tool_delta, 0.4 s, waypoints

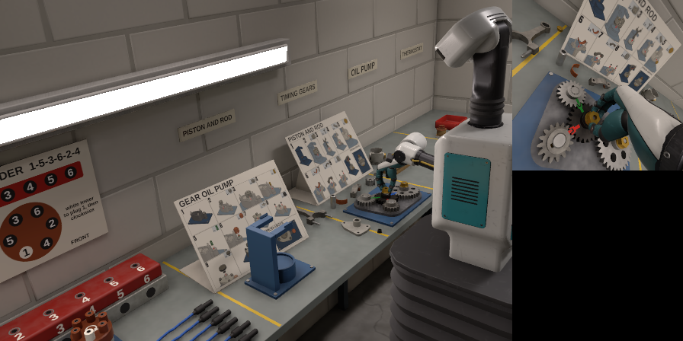R 427 797 1671, 0 100 0, -57 0 82, 17, tips 15 31 124, 24 64 126, 6 61 125, -11 43 56, -22 42 51. Base. Camera 1695, -3 38 93, 100 9 0

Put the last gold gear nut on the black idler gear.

R501498501499499576485t501506499i499495499m500499500r500500500l500500500 B500500500
